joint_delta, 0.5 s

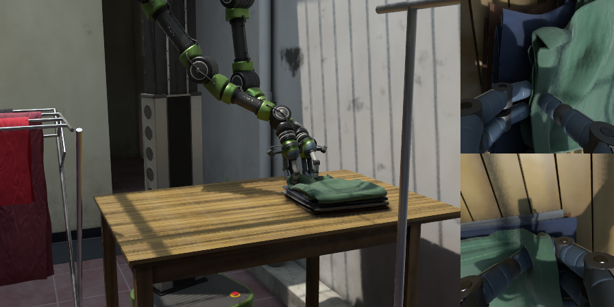R joints -37 29 36 -43 -48 -93, 566 82 871, 3 10 -99, -92 39 1, 0, tips 0 -10 145, 12 6 147, -12 5 147. L joints 4 1 63 112 -26 60, 586 175 874, 53 -22 -82, 77 -29 57, 7, tips 0 10 146, 12 -13 147, -12 -14 147. Torso joints 837. Base. Camera 1918 -1272 1328, -77 61 -18, 62 78 -1

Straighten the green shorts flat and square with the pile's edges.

R501501497500502500500t500515493i500488495m500486493 L496511478523499476493t500493500i500511500m500510500 B500500500
